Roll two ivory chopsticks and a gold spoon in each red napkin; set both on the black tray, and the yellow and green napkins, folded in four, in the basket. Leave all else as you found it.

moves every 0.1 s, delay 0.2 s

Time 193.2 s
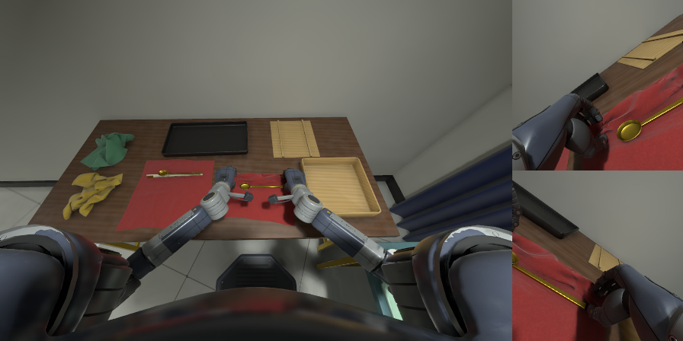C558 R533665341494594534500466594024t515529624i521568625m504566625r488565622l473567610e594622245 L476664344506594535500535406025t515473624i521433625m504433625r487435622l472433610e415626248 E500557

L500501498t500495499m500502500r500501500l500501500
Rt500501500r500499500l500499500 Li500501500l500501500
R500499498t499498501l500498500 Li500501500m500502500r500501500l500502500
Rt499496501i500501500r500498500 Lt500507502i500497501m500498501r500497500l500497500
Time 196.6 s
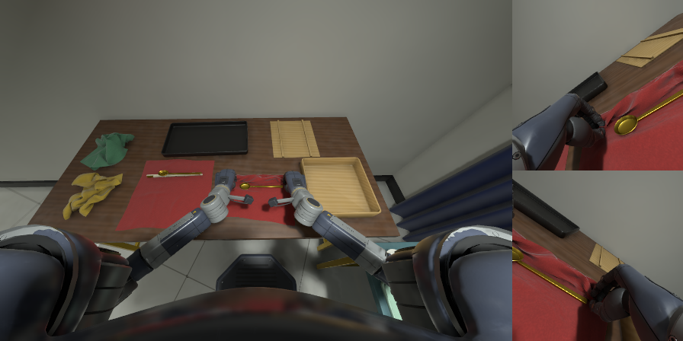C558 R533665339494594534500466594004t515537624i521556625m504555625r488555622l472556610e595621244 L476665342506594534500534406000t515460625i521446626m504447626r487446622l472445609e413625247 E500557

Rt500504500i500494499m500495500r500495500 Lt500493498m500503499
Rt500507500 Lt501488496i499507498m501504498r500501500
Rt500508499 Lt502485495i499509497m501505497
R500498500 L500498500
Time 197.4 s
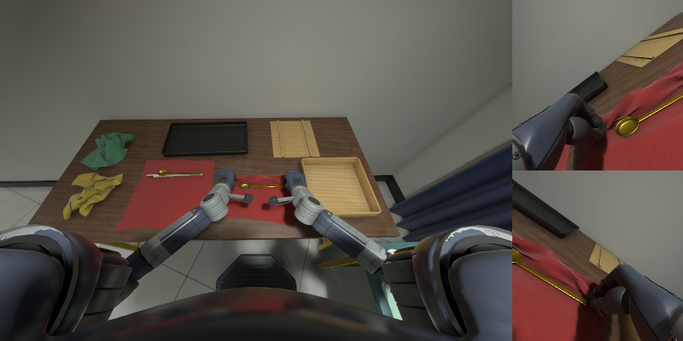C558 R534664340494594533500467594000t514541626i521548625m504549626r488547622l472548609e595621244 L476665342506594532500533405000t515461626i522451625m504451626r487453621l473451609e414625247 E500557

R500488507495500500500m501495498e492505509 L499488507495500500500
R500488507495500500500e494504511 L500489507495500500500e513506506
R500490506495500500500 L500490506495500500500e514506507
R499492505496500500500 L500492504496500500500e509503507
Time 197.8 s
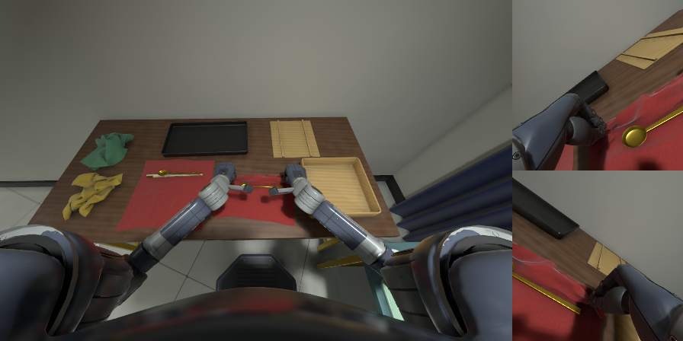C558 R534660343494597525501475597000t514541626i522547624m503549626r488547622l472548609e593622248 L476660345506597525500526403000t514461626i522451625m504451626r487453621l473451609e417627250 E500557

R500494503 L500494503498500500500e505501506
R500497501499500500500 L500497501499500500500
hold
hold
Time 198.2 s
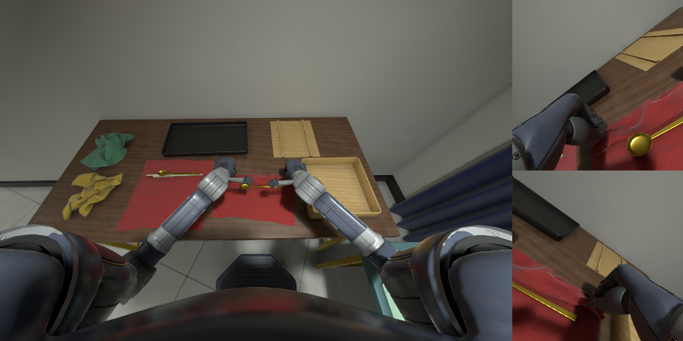C558 R533657345494598521501479598000t514541626i522547624m503549627r488547622l472548609e592623252 L476657347506598520500520402000t514461626i522451625m504451626r487453621l473451609e421628253 E500557

hold
hold
L499499500
hold
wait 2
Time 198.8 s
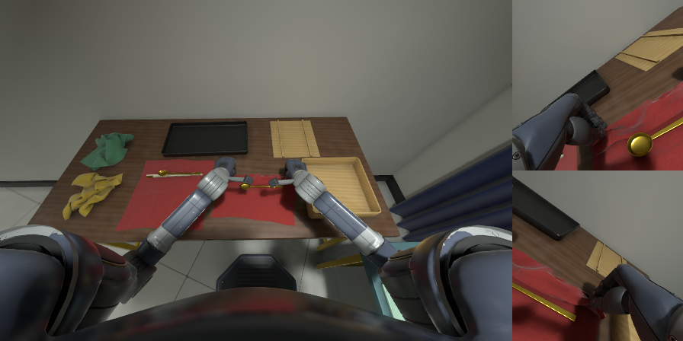C558 R533657345494598520501480598000t514541626i522547624m503549627r488547622l472548609e592623252 L476657347506598520500520402000t514461626i522451625m504451626r487453621l473451609e421628253 E500557

hold
R500497501499500500500 L499498501499500500500
R500495504498500500500 L499497503498500500500
R500493507496500500500 L500495505496500500500
R500492510495500499500 L500493507495500500500
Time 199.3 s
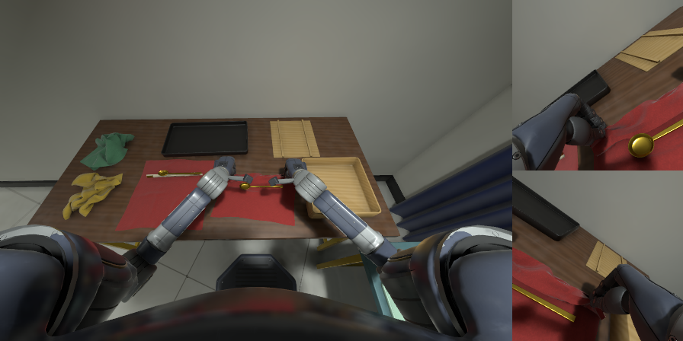C558 R533657345494598519501481598000t514541626i522547624m503549627r488547622l472548609e592623253 L476657348506598519500519402000t514461626i522451625m504451626r487453621l473451609e421628254 E500557

R500491512494500500500m501495497 L499492509494500500500
R500490513494500500500 L500492510494500500500
R500492513494500500500 L500493510494500500500
R500494513495500500500 L500495509495500500500
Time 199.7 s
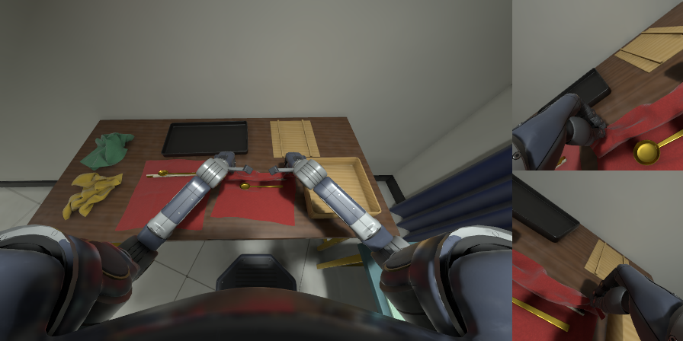C558 R534653350494599511501489599000t514541626i522547624m503549627r488547622l472548609e591622261 L476654351506599511500511401000t514461626i522451625m504451626r487453621l473451609e420626262 E500557

R500497513496500500500 L500497510496500500500
R500499512496500500500 L500499511496500500500
R500501513496500500500 L500501512496500500500
R500502514496500500500 L500502512496500500500
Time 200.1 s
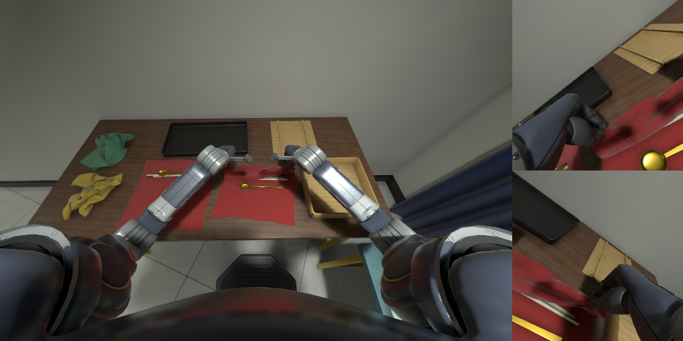C558 R534652356494600503501497600000t514541626i522547624m504549626r488547622l472548609e591618271 L476653356506600503500503400000t514461626i522451625m504451626r487453621l473451609e419622272 E500557

R500502514497500500500 L500502511496500500500
R500501512497500500500 L500502510497500500500
R500501508 L500502508498500500500
R500501505499500500500 L500501505
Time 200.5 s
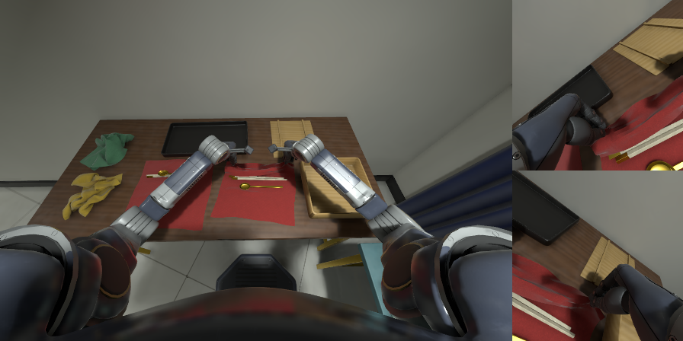C558 R534653362494600497501503600000t514541626i522547624m504549626r488547622l472548609e590615279 L476654361506600497500497400000t514461626i522451625m504451626r487453621l473451609e419619279 E500557

hold
hold
R500499499
hold
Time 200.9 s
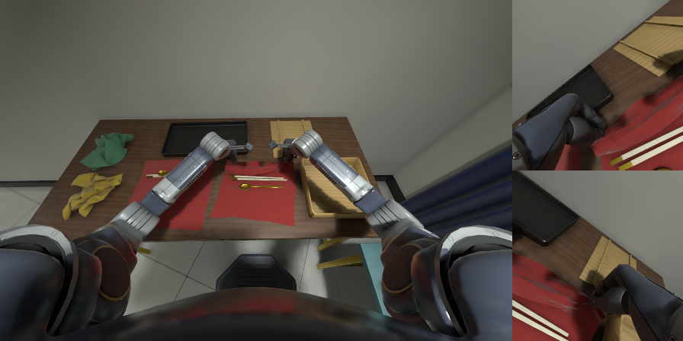C558 R534653364494600495500505600000t514541626i522547624m504549626r488547622l472548609e590613282 L476654363506600496500496400000t514461626i522451625m504451626r487453621l473451609e420617282 E500557

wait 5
R500501502 L500502501
R500504506501500500500 L500504505501500500500
R500507510503500500500 L500506509502500500500
R500509512503500500500 L500508511503500500500
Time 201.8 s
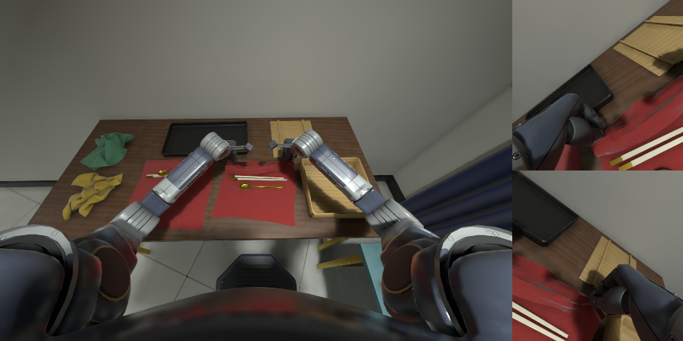C558 R534654365494600496500504600000t514541626i522547624m504549626r488547622l472548609e589613282 L476655364506600496500496400000t514461626i522451625m504451626r487453621l473451609e420617282 E500557

R500510512503500500500 L500510510503500500500
R500509510 L500510508502500500500
R499509507e498497505 L500508506
R500508505 L500507505
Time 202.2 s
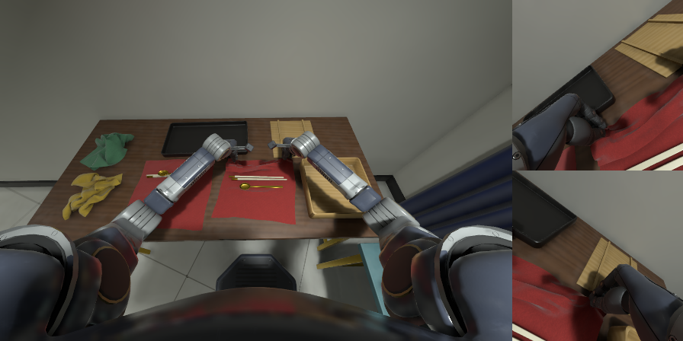C558 R534658370494600500500501600000t514541626i522547624m504549626r488547622l472548609e588613283 L476659368506600499500499400000t514461626i522451625m504451626r487453621l473451609e421617283 E500557

R501508504 L500508504
R500508502 L500508502
R499506501 L500505501
R499504501501500500500 L499503500
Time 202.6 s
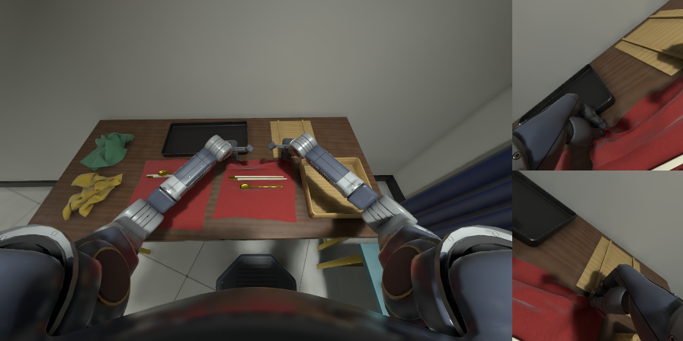C558 R534662373494600500500500600000t514541626i522547624m504549626r488547622l472548609e587613285 L476663371506600500500500400000t514461626i522451625m504451626r487453621l473451609e422617284 E500557

L499502500
hold
hold
hold
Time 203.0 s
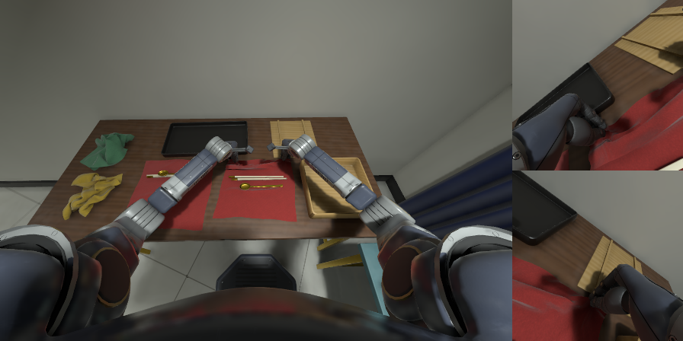C558 R533664374494600500500500600000t514541626i522547624m504549626r488547622l472548609e586613285 L476665371506600500500500400000t514461626i522451625m504451626r487453621l473451609e422617284 E500557

hold
Rt502515495 L500498498i498507497m500504498
R500498498t502512496i499497499m501497498r500502500l500502501 Lt501488496i498505498m500502498r500498500l500498500
R500497497t501500499i500506501m500506499r500508500l499509501 L500498498t501499498i499495500m500494499r500492500l499491501
R500497496t501501499i500504501m500503499r500506500l500505500 L500497497t501498498i500496500m500497499r500494500l500494500
R500497496t501491499i500512501m500511499r500511500l500509500 L500496496t502507499i500487500m500488500r500489500l499489500
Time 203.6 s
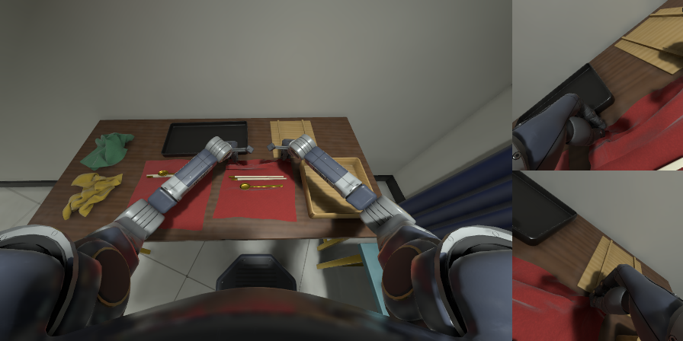C558 R533663373494600500500500600000t514541626i522548625m504550626r488548622l472550609e586613285 L476664371506600500500500400000t514461625i521451625m504450625r487452621l472450609e422617284 E500557

R500496496t502499499i500505500m500502500r500502500l501502500 L500496496501500500500t502502499i500490500m500496500r500496500l500496500
R499495494501500500500t501492499i500512500m500508500r500508500l500507500 L500495495502500500500t501510500i500486498m500491500r500490500l500490500
R499494492503500500500t500498500i499504500m500502500r500503500l500504500 L501493493504500500500t500503500i500495499m500497500r500496500l501496500
R498492491506500500500t500491500i499509500m500509500r500509500l499510500 L501491492506500500500t500506500i500494500m500493500r500493500l501493500
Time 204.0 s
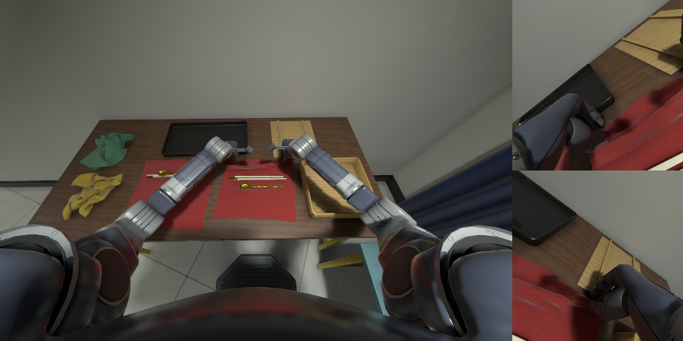C558 R534662372494600501500499600005t515537624i522556626m504557625r488557622l473558610e587614284 L476663370506600501500501400009t515465624i521441625m504441625r487442621l472440609e422618283 E500557

R497490490509500500500t500497500i500503499m500503500r500503500l500504500 L501489490508500500500t500504500r500495500l500495500
R497490489509500500500t500494500i500505500m500505500r500506500l500506500 L502489490509500500500m500496500e498508484
R497491489509500500500t500497500i500503500r500503500l500503500e501508484 L502490491509500500500t500503500l500498500
R497493492507500500500t500497500i500503500m500503500r500503500 L501492493507500500500
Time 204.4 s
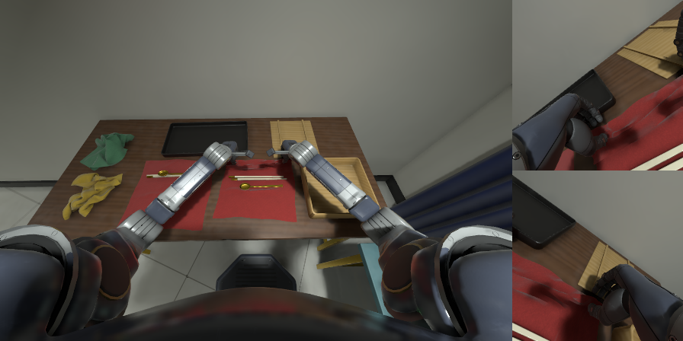C558 R533658369494599511500489599019t515530624i521564625m504564625r488564622l472566610e587617278 L477659367506599511500511401023t515472624i521434625m504434625r487434621l472432609e422621277 E500557

R498495495505500500500 L501494495505500500500
R499497497 L501497497
hold
hold
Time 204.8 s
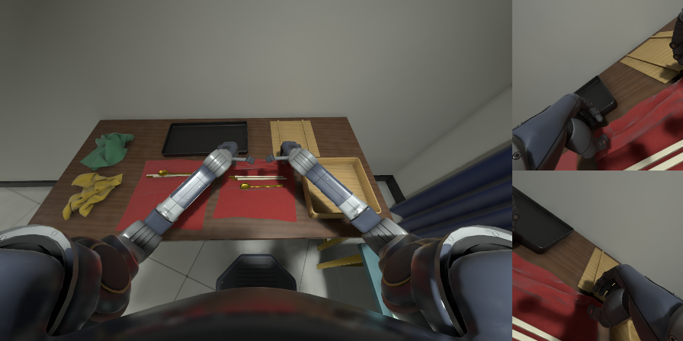C558 R532656366494598520501480598026t515527624i521567625m504567625r487568622l472569610e587620272 L477656365506598520500520402026t515474624i521433625m504433625r487433621l472431609e422624271 E500557

hold
R499500499498500500500t500498500i500502500m500502500r500502500l500503500 L500500499498500499500t500502500i500497500m500498500r500498500l500498500
R497502498497500501500t500496500i500504500m500504500r500504500l500504500 L501502499497500499500t500505500i500494500m500495500r500495500l500495500
R496504498495500502500t500494500i500506500m500506500r500506500l500506500 L502505499495500499500t500506500i500494500m500494500r500494500l500494500
R496506498492500502500t500496500i500503500m500503500r500503500l500503500 L503507498492500498500
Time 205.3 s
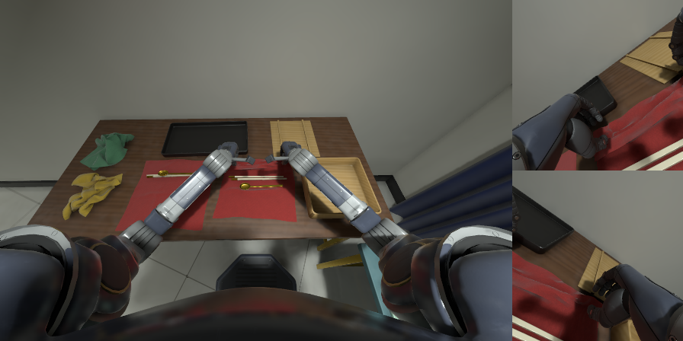C558 R531656366494598519501481598027t515526624i521568625m504568625r487568622l472570610e587620272 L478656365506598519500519402027t515474624i521433625m504432625r487432621l472430609e422624271 E500557

R495508498491500502500t500493500i500507500m500507500r500507500l500507500 L503507498491500498500t500506500i500494500m500494500r500493500l500494500
R494508497492500502500t500496500i500503500m500503500r500503500l500503500 L504508498492501498500i500496500r500496500
R495508497494500501500t500494500i500506500m500506500r500506500l500506500 L503507498494501499500t500505500i500495500m500495500r500495500l500495500
R497508498496499501500 L501507498496500499500l500497500
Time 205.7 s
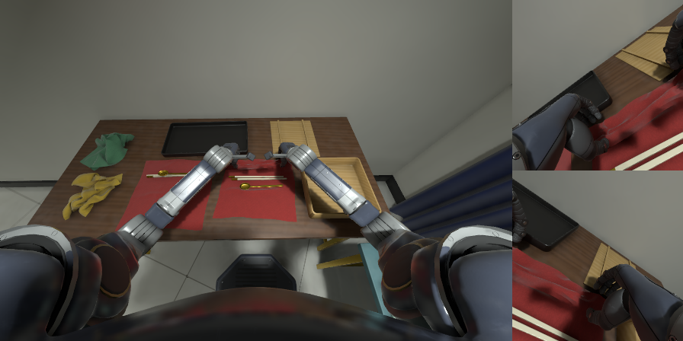C558 R529659365491599509501491600039t515520624i521574625m504574625r487574622l472577610e587618276 L479659364508599508500508400040t515481624i521426625m504426625r487425621l472423609e422622275 E500557

R499508498 L501508498m500498500
R500508499 L501509498
R500509499 L500510499
R500509499 L500510499
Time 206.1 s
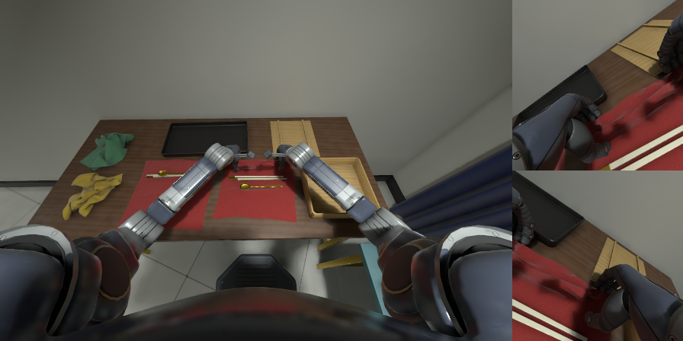C558 R528662364490599502500498600050t515515624i521580625m504580625r487580622l472582610e586618278 L480662364510599502500502400050t515485624i521421625m504421625r487420621l472418609e422621277 E500557

R499508499 L500507499
R499505499 L500504499
R500502499
Rt501499500
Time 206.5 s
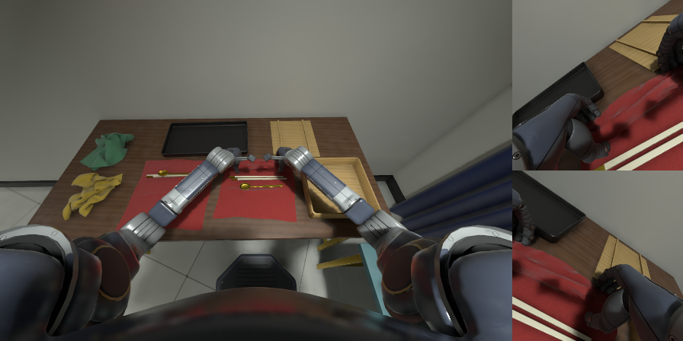C558 R528666365490599502500498600051t515515624i521580625m504580625r487580622l472582610e585619277 L480666364510599502500502400050t515486624i521421625m504420625r487420621l472418609e423622276 E500557

R500502499m501500500 Lt500501501
Lm500500501
Rt500501500r500497500l500498500 Lt500500501m500499501r500502500l500502500
Rt500506500i500497500m500499500r500494500l500494500 Lt501495500i500502500m500501500r500505500l500505500
R499502498t501510500i500495500m500498500 Lt501490499i500505500m500502500l500505500
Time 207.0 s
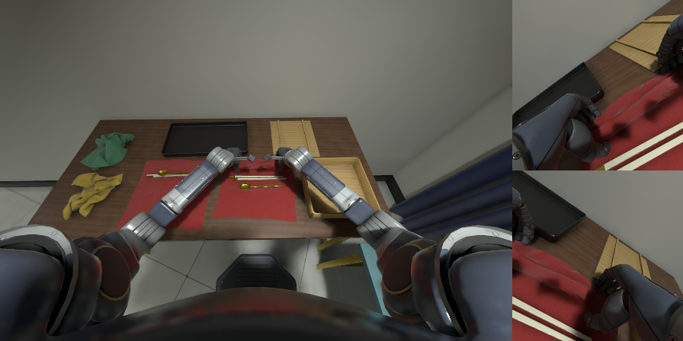C558 R528667365490599502500498600051t515514624i521580625m504580625r487580622l472582610e585619277 L480666364510599502500502400050t515486624i521421625m504420625r487420621l472418609e423622277 E500557

Rt501511499i500495500m500497500 Lt501489499i500505500
R500502499i500496499m500496500r500497500l500497500 L499503499i500504500m500503500r500503500l500503500
Rt500504500m500496500r500496500l500496500 Lt500497500m500504500r500504500l500504500
Rt499500500r500496500 Li500502500r500505500l500504500
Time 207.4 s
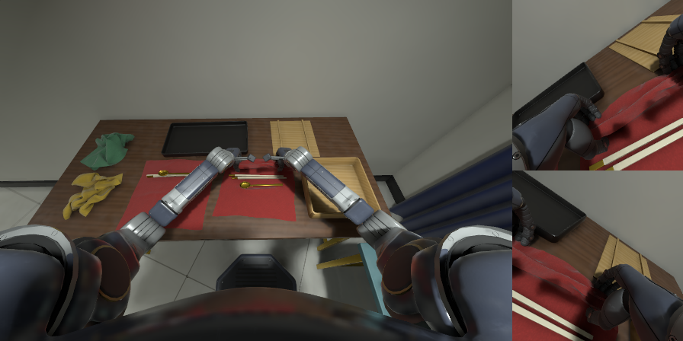C558 R528667365490599502500498600039t516523624i521575625m504578625r487574622l472576610e585619277 L480666364510599502499502400038t516477624i521425625m504422625r487425621l472423609e423622277 E500557

R500502497t499498500l500497500 L500503497t499500500m500503500l500503500
Rt499498500m500498500 Lt499501500m500502500
Rt500497501i500501501r500501500l500501500 Lt499503500i500499500m500501500r500499500l500499500
Rt500495501i500502501m500500501r500505500l500505500 Lt499506500i500497500m500499500r500495500l500495500
